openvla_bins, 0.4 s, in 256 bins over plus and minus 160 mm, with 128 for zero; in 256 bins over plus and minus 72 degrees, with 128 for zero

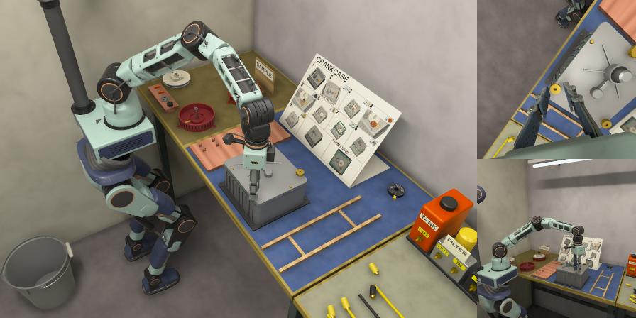R 47 86 1231, 0 72 69, 13 -69 72, 35. Base. Camera 1061, 0 -72 -70

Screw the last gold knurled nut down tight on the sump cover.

127 92 94 128 128 128 65 128 128 128
